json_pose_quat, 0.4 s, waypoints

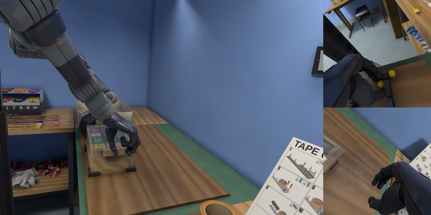R 319 -267 165, 0 0 -100, 100 1 0, 24, tips 15 27 124, 24 66 125, 6 66 125, -10 40 66, -21 39 60. L 253 339 29, -5 20 -98, 97 24 0, 21, tips 15 -29 125, 23 -65 125, 6 -65 125, -10 -40 66, -21 -39 60. Base. Camera 172 -905 462, 38 90 -22, 92 -38 8
{"right": {"position": [0.319, -0.267, 0.165], "rotation": [0.000, 0.704, 0.710, -0.003], "gripper": 0.024, "thumb": [0.015, 0.027, 0.124], "index": [0.024, 0.066, 0.125], "middle": [0.006, 0.066, 0.125], "ring": [-0.010, 0.040, 0.066], "little": [-0.021, 0.039, 0.060]}, "left": {"position": [0.253, 0.339, 0.029], "rotation": [0.081, -0.613, -0.784, -0.065], "gripper": 0.021, "thumb": [0.015, -0.029, 0.125], "index": [0.023, -0.065, 0.125], "middle": [0.006, -0.065, 0.125], "ring": [-0.010, -0.040, 0.066], "little": [-0.021, -0.039, 0.060]}, "base": [0.000, 0.000, 0.000]}

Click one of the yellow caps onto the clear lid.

{"right": {"gripper": 0.023, "index": [0.024, 0.065, 0.125], "little": [-0.021, 0.039, 0.059]}, "left": {"gripper": 0.007, "thumb": [0.015, -0.037, 0.125], "index": [0.023, -0.058, 0.125], "middle": [0.006, -0.057, 0.126]}}
